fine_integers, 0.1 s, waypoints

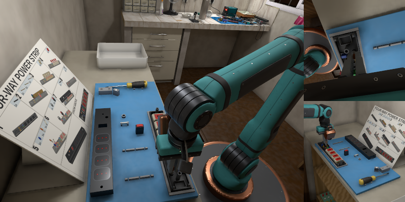R 475 204 52, -1 0 -100, 99 11 0, 7. Camera 601 490 514, -12 -78 -61, -99 9 9
47519,20359,5242,-20881,-23395,20,674

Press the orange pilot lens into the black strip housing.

47527,20381,5512,-20879,-23393,-30,0
